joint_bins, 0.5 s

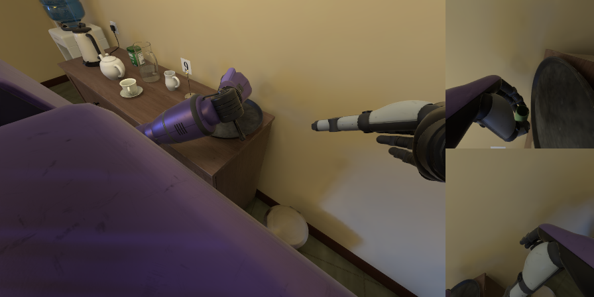R joints 85 21 -70 138 38 -111 154, 612 38 1136, 39 69 -61, 80 -58 -14, 168, tips 26 -18 216, 37 182 218, 7 183 219, -22 184 213, -49 181 180. L joints 29 44 -30 130 -15 -98 13, 727 560 941, 24 75 -61, -96 8 -28, 37, tips 27 -50 217, 41 -111 219, 10 -114 219, -17 -75 98, -39 -73 89. Torso joints 404. Camera 120 52 1440, 51 45 -73, 65 -76 -1

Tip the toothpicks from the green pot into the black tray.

128 128 128 128 128 128 128 255 128 128 128 128 128 128 128 128 128 128 128 128 128 128 128 144 133 92 120 121 126 79 34 128 128 128 128 128 128 128 128 128 128 128 128 128 128 128 128
